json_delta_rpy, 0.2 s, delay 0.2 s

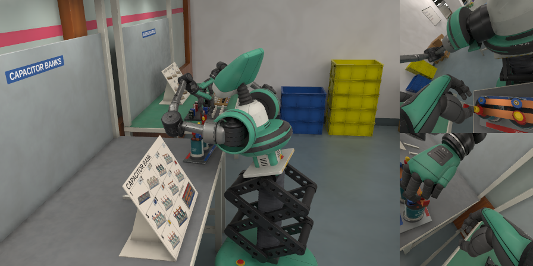R 454 -278 213, 1 1 -100, 76 65 1, 21, tips 15 29 124, 24 65 125, 7 64 125, -10 40 66, -22 39 59. L 380 -124 191, -1 0 -100, 75 66 -1, 21, tips 15 -29 124, 24 -65 126, 6 -65 125, -10 -41 66, -22 -39 59. Base. Camera -407 1566 784, 41 -84 -36, -90 -43 -3

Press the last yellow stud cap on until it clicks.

{"left": {"position": {"x": -0.2, "y": -0.5, "z": -3.9}}}
